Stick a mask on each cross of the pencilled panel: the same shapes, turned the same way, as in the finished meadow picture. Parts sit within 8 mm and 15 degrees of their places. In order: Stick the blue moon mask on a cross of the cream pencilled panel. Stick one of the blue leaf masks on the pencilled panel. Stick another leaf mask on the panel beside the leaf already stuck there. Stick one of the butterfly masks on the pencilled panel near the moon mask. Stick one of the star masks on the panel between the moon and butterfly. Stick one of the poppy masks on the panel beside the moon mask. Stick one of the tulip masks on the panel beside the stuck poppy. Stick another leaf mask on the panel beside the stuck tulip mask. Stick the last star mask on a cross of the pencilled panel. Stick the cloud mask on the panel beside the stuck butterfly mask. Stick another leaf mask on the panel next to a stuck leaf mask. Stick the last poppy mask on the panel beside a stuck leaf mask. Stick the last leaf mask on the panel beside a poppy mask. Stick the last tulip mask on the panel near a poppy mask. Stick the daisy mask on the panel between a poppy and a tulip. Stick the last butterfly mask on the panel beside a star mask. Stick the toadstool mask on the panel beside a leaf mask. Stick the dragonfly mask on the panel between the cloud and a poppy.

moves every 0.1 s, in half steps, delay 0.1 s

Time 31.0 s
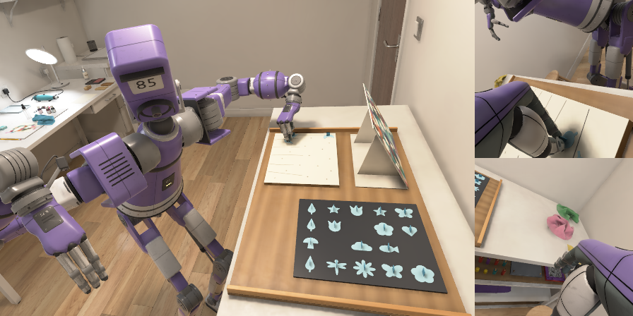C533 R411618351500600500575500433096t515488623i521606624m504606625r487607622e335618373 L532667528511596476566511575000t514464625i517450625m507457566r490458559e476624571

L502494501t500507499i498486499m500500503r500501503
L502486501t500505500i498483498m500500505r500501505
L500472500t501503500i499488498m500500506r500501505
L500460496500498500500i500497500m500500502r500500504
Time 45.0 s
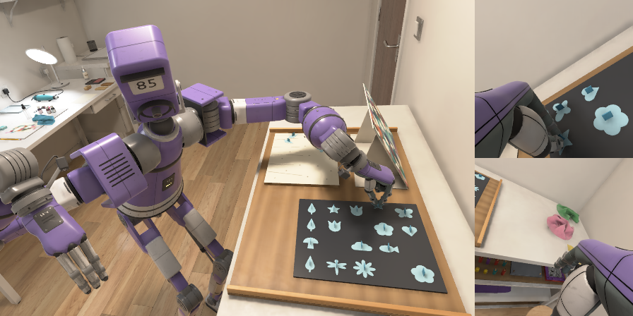C533 R411618351500600500575500433096t515488623i521606624m504606625r487607622e335618373 L582663424508600498402508516000t515460624i517448625m506456566r490458559e538620503

L437470606499554502500e450484648
L436490613499558502500e431486653
L441498617499560502500e413486644
L448500617499560502500
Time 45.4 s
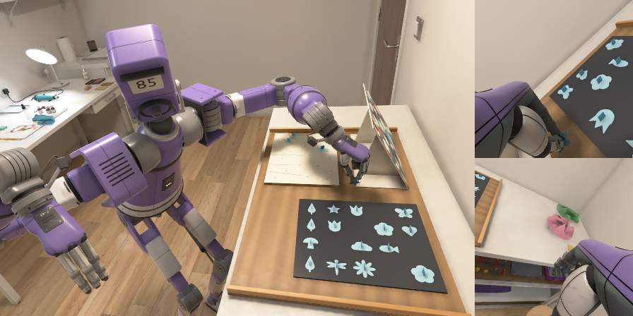C533 R411618351500600500575500433096t515488623i521606624m504606625r487607622e335618373 L570657445507600496414508551000t515460624i517448625m506456566r490458559e528616533

L455500620501560503500
L463500623501560503500
L473500625499558502500
L484500623499556502500
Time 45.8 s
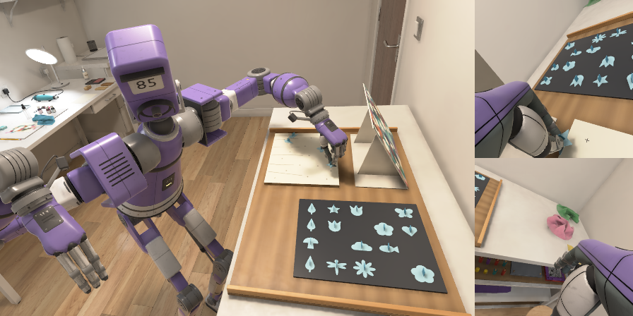C533 R411618351500600500575500433096t515488623i521606624m504606625r487607622e335618373 L559657474504600494448507585000t515460624i517448625m506456566r490458559e502613561

L501500623499556502500
L517498627497556501500
L536498622499550502500e516516493
L553500616499546502500
